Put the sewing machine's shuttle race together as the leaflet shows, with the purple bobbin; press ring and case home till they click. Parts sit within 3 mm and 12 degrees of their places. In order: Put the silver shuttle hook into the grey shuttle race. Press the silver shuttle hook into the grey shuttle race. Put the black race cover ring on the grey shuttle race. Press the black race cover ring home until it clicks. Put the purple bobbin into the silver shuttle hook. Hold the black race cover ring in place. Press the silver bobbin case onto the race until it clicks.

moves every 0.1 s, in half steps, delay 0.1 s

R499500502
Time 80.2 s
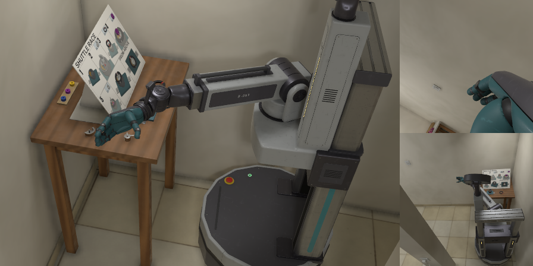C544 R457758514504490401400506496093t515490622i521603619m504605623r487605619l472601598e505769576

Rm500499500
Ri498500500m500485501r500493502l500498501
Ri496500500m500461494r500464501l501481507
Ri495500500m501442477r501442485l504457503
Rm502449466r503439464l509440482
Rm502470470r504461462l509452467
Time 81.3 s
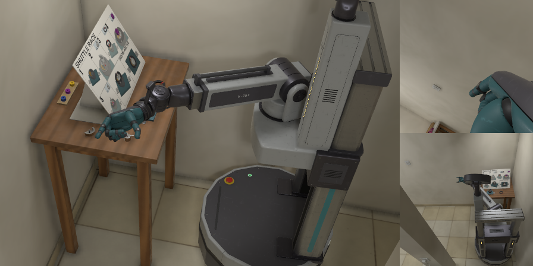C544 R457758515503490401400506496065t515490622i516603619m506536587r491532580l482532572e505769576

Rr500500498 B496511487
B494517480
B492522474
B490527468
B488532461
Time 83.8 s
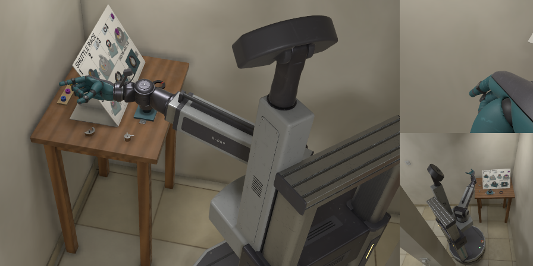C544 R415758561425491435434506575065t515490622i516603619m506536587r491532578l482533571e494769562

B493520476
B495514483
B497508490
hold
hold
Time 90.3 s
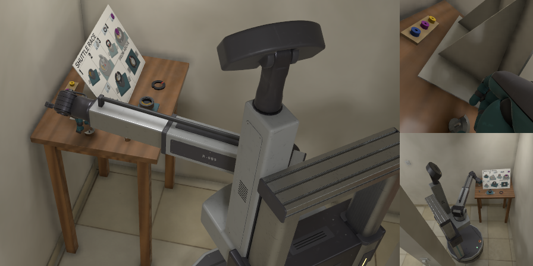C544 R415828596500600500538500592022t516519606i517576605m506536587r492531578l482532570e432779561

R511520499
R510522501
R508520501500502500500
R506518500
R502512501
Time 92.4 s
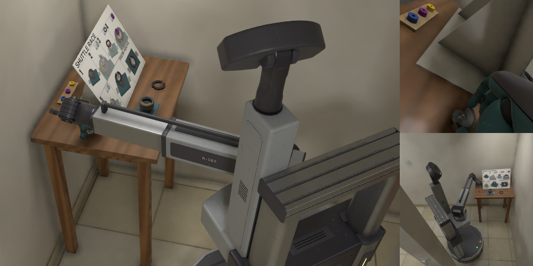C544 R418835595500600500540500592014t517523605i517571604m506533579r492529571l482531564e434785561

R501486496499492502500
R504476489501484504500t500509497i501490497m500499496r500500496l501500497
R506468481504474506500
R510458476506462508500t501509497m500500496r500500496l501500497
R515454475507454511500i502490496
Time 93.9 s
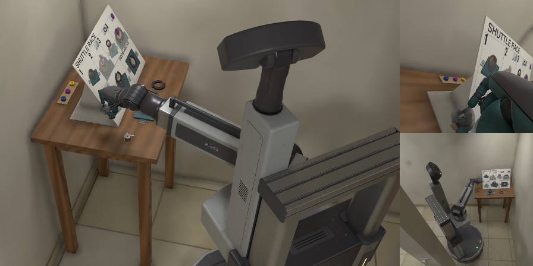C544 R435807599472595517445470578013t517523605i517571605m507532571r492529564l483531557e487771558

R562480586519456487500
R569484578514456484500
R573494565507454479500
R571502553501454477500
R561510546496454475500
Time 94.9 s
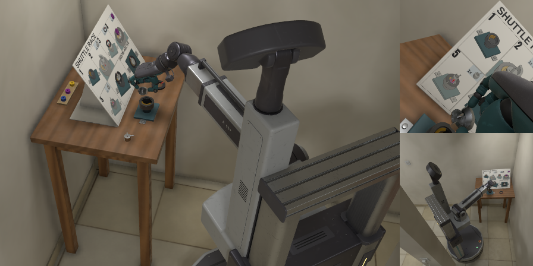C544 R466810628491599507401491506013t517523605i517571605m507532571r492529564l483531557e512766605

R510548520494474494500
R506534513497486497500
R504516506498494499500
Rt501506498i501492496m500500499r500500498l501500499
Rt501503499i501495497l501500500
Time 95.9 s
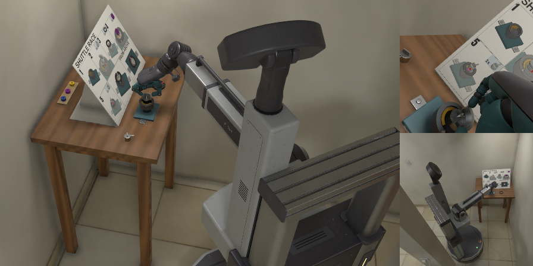C544 R468819632495600502401495489014t518523605i517571605m507533573r492529565l483531558e511773617

R501506498508504501500
R501508498511504499500
R501508498509504499500
R501510498506502500500
R500510500
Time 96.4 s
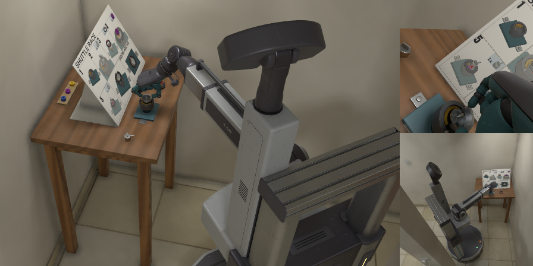C544 R468821631495599510400496492014t518523605i517571605m507533573r492529565l483531558e511774612

R501510503
R501508503
R501510503
R499512502l501500502
R499514502t500506498i501494498m500500499r500500498l501500501
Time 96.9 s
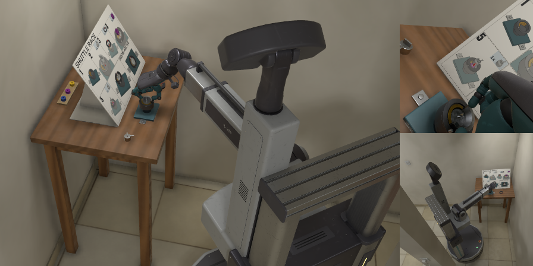C544 R468823631495599510400496492014t518522605i517570603m507533573r492529565l483531558e511776612

R501514503t500507498i501494499m500499498l501500500
R501514503t500509497i501494499l501500499
Rt500510496i501493499
Ri501491497m500500499
hold
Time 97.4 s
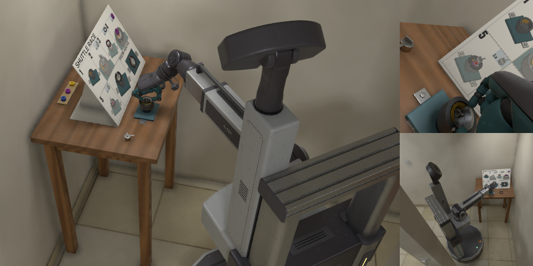C544 R468824631495599510400496492013t517523604i517571604m507532571r492529564l483531557e511777612

Rt500507498i501492497
R499500502t500502500i500497499l501500500
Rt500499500i500501500r500500501l500500501
R499498502m500500501r500500501l500500501
R501496503t500505498i501496499m500504516r499502513l500502513
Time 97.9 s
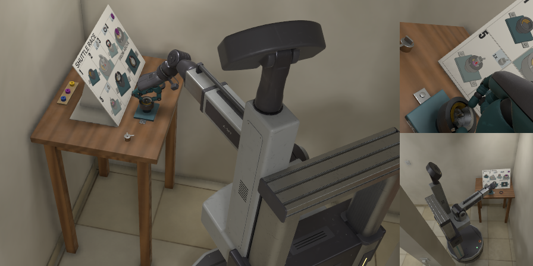C544 R468824631495599510400496492014t517523604i517571605m507532570r492529565l482531558e511777612

R503484505499502502500t501516495i502486495m500503513r499501509l500501510
R504472508499508502500t502524490i504478488m500501505r499500503l501501504
R506462513501522504500t500497501i499502502m499502505r500501504l500501505
R510458520500534506500t500492504i498507505l500501504
R513456523501542509500t499491506i496507507m500502505r500501504
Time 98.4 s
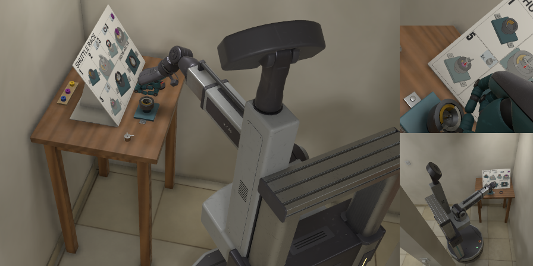C544 R469817634494599511400493506002t518532602i520563603m506536585r492531577l482532569e514771610

R512456527503546511500
R512462527502548513500t500503500i500498500
R511468529504550514500t501511495i502488494m500499497r500499497l501500498
R509476530505548516500t500502500i500500499m499500500r500500499l500500501
R509480530505548516500i500502501m500500501
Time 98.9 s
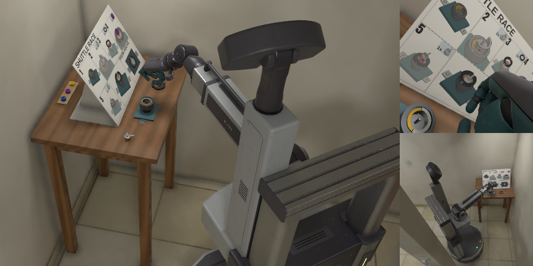C544 R472807641487598517414481547000t518537602i519557602m506536585r492531577l482532569e517767603

R511484531504548518500r500500501
R510488533504548518500
R510494533503548518500
R511498535501548517500
R513502536499548516500
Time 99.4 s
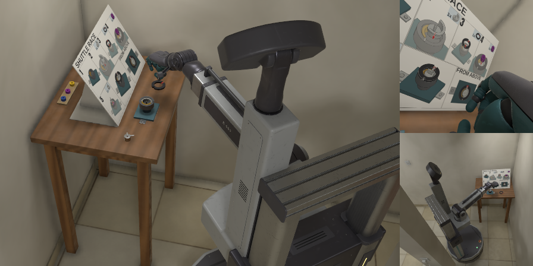C544 R474804650480595525446468578001t518533604i519562605m506536587r492531578l481532571e517769598

R513506538495550515500
R511510537494550513500
R511512535492550512500
R512514534492550512500
R511516531490550511500
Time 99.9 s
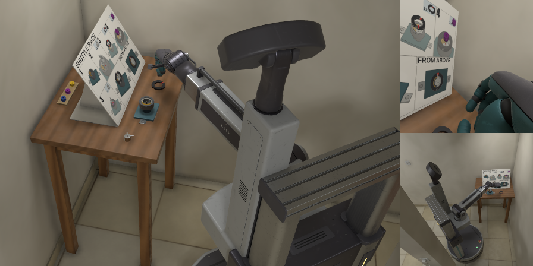C544 R477806659479594528490469595001t518533604i519562605m506536587r492531578l481532571e509771600

R509518528489550509500
R510518527489550509500
R509520524487550508500
R508522522485548506500
R506524521484548503500
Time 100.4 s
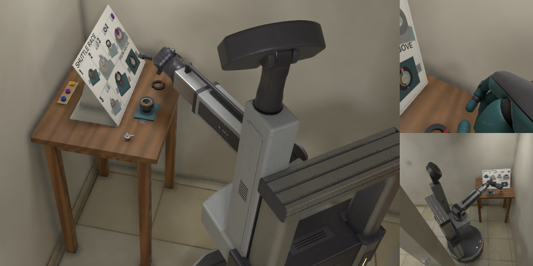C544 R480811665483595526535481592001t518533604i519562605m506536587r492531578l481532571e498772607

R506528519482548503500
R507530517481548500500
R507530517480548497500
R505532516478548497500
R504536514478548497500
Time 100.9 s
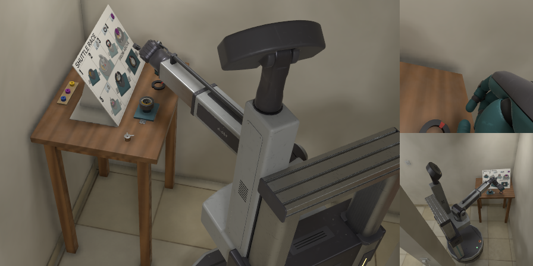C544 R482818669491598515572496569001t518533604i519562605m506536587r492531578l481532571e485773621

R502540513480548496500
R500542513482546496500
R498546512482544496500
R499546510485540495500
R497536508491530497500
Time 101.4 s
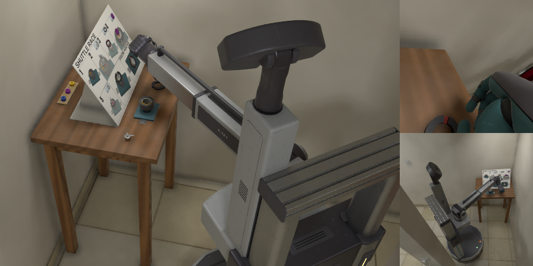C544 R482829671497600503593502538001t518533604i519562605m506536587r492531578l481532571e476779635

R498524506494518498500
R499512504496510499500
hold
hold
hold
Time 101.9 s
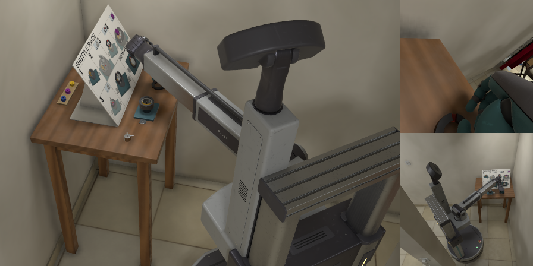C544 R481833672499600500597501526001t518533604i519562605m506536587r492531578l481532571e472783642

hold
R504506501500498500500
R506512500
R506518500
R504520501498498499500
R502518501
R502512501
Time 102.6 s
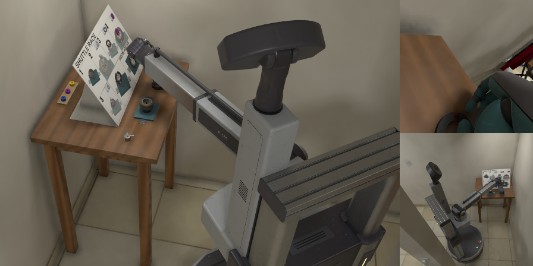C544 R482837672499600500596501527001t518533604i519562605m506536587r492531578l481532571e473786642

hold
hold
Rt500504500i500497499
Rt500505500i500495499
hold
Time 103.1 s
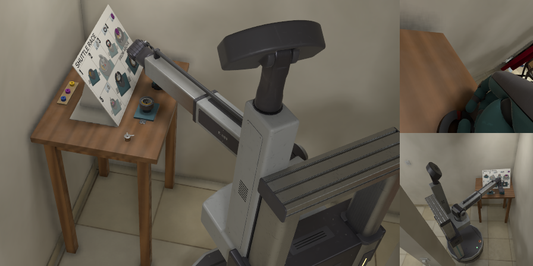C544 R482838672499600499596501527000t518535604i519561604m506536587r492531578l481532571e473788642

Ri501495499
Rt500501498i500497498m500500499r500500499l501500499
Rt501505496i502494496m500498496r500499496l502500497
Rt501508494i502492495l502499496
Rt501505497i501497498m500498496r500499496l502499496
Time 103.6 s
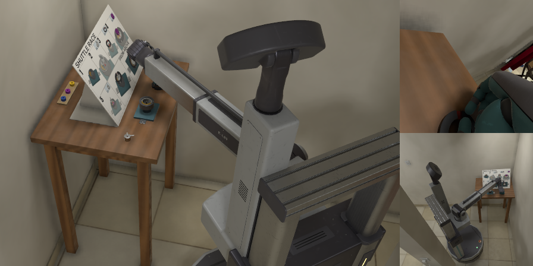C544 R482838672499600499596501527000t518536604i520556602m507535584r492530576l482532568e473788642

Rt500504497m500498496r500499496l501499496
Rt500505497m500498496r500499496
Rt500508496i500494498m500499496r500499496l501500497
Rm500499496r500499496
Rt501509495i501493497r500499496l501500498
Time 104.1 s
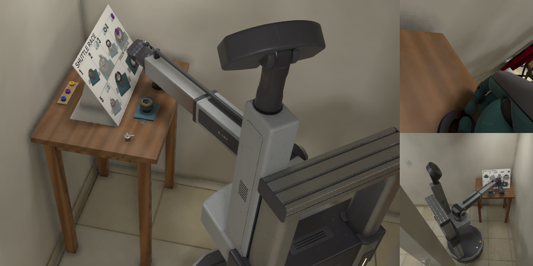C544 R482838672499600499596501527000t517537604i519557603m507533578r492529571l483531563e473788642

R500498500i501492496m500500496r500499496l501500498
R500488500501498503500i501493496m500500496r500500496l501500497
R497476495503488503500t501508495i501494497r500500496
R495464490507478504500m500500496l500500498
R492456485513466506500t501507495i501495497r500500497l500501498
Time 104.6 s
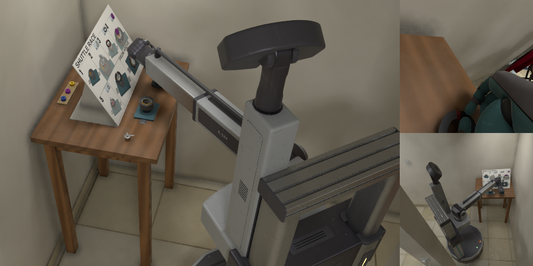C544 R482833671497600502594502535000t517537605i519557603m507532573r492528566l483530559e474783638

R488448479516458508500m500500497
R487446477521454507500r499500497
R487448477523454506500r499501498
R487452477525452506500
R487458477524452504500
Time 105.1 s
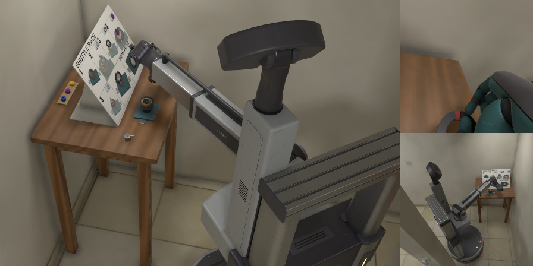C544 R477820665488598517571497570000t518537604i519557603m507532570r492529564l483531557e483775617

R487460477523452501500i501495498
R485462474522452499500
R486466472518450496500
R486468472515450492500i501495497
R485470470511450491500
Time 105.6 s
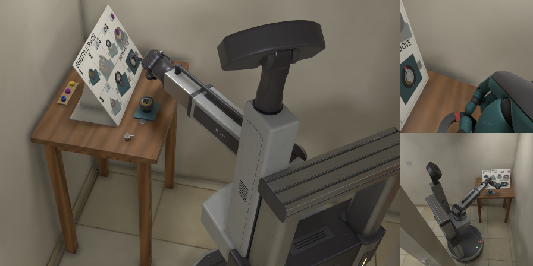C544 R473810658481594527533480592000t518538604i519557604m507532570r492529564l483531557e494772600

R484472467510448489500
R484474467508448488500
R482478465504448489500
R483484463497450489500
R483490463491450489500t501505497
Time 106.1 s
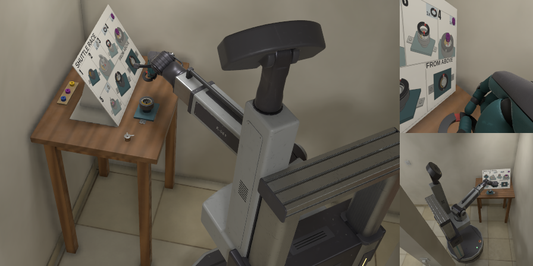C544 R469804650480595524490473596000t518538604i519557604m507532570r492529564l483531557e501768594

R484502465485450489500
R486514466479452489500
R487524468475452492500
R489536469475452494500
R492546472476452496500
